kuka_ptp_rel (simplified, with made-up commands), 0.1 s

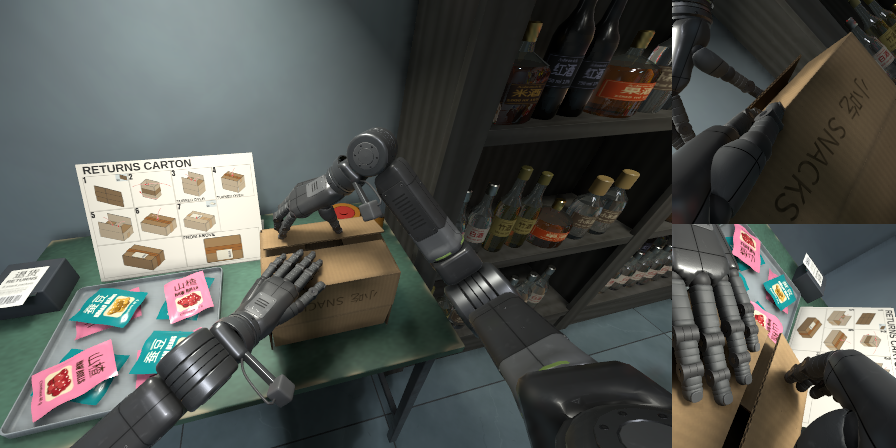R joints 54 35 -21 98 67 -93 -41, 536 -217 981, 27 -10 -96, 33 94 0, 96, tips 16 -13 123, 21 106 124, 4 107 125, -12 107 122, -28 104 102. L joints 44 16 -64 112 16 -49 25, 434 -137 894, 37 -38 -85, -47 71 -52, 28, tips 55 -104 74, 27 -142 98, 5 -152 104, -18 -145 98, -40 -122 85. Torso joints 266. Base. Head -27 35. Camera 101 -41 1368, 69 -38 -62, -46 -89 3

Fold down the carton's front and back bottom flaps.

R: PTP_REL {A1 -0.75, A2 0.10, A3 -0.02, A4 0.01, A5 -0.20, A6 0.62, A7 -0.38}
R: GRIP(95.9)
L: PTP_REL {A1 0.65, A2 -0.14, A3 0.26, A4 -0.39, A5 2.74, A6 -1.08, A7 0.12}
L: GRIP(25.9)
